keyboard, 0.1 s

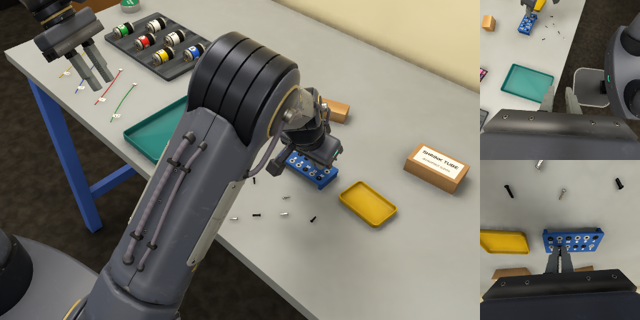R 155 694 674, 29 90 34, -76 0 65, 5. L -265 526 727, 46 84 -28, -53 0 -85, 22. Camera 740, 0 71 70, 100 1 0

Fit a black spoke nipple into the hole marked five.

R> d1 f2 x4
